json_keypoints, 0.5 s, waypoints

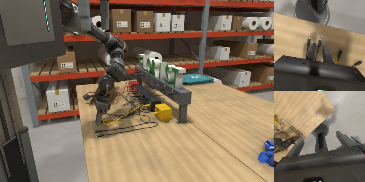R 380 -76 534, 0 0 -100, 0 -100 0, 110. L 200 280 65, -22 -12 -97, -49 87 0, 23. Base. Camera 580 -557 530, -19 93 -32, 98 20 -1
{"right": {"points": [379.6, -76.2, 653.8, 379.6, -11.2, 533.8, 379.6, -141.2, 533.9]}, "left": {"points": [225.9, 294.7, 181.0, 189.4, 298.7, 64.7, 210.5, 261.6, 64.7]}, "base": [0.0, 0.0, 0.000]}

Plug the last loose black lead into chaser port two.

{"right": {"points": [379.8, -76.3, 653.8, 379.9, -11.3, 533.8, 379.8, -141.3, 533.8]}, "left": {"points": [224.6, 295.9, 167.7, 188.1, 300.1, 51.5, 209.0, 262.8, 51.4]}}
